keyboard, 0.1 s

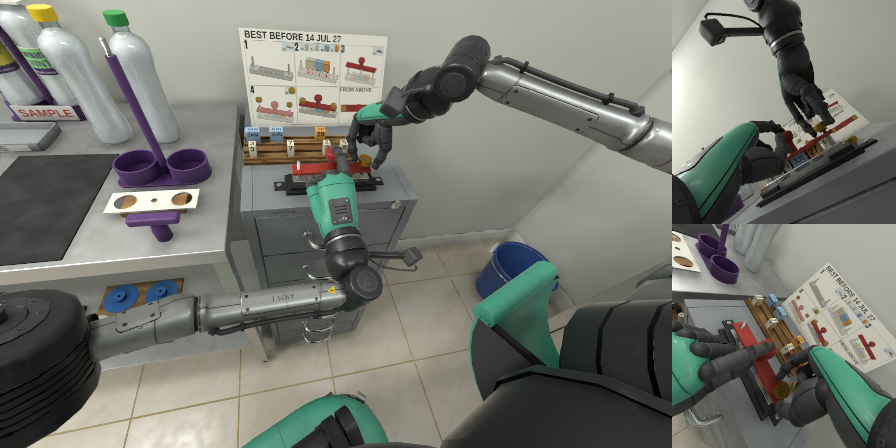R 90 300 426, 0 100 1, -66 -1 75, 14, tips 7 27 124, 23 67 125, 7 45 66, -10 42 59, -22 41 53. L 22 328 382, -22 45 87, 14 89 -43, 0, tips 32 -78 94, 29 -109 122, 6 -40 64, -10 -37 59, -22 -38 55. Base. Head -31 40. Camera 1224, 8 76 64, 99 -10 0

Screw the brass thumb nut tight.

R> x11 thumb 1 3 0 index 0 -3 0
